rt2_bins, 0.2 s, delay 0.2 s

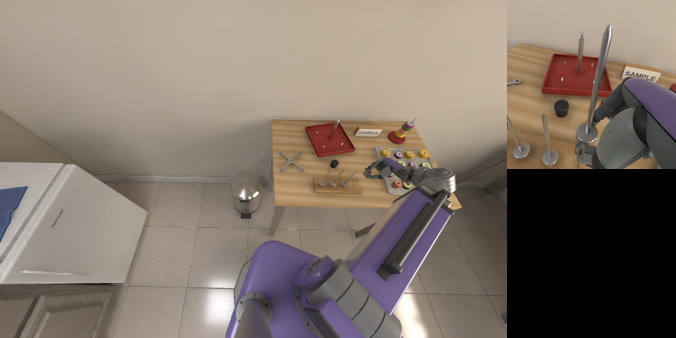R 565 -118 137, -9 48 -88, 98 18 0, 5, tips 15 29 121, 15 65 122, 7 33 70, -8 29 64, -17 31 56. Base. Camera 20 195 810, 49 19 -85, 36 -93 0

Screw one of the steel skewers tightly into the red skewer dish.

0 128 128 128 128 128 128 255 128 128 128 128 128 128 128 128 128 128 128 128 128 128 128 128 118 128
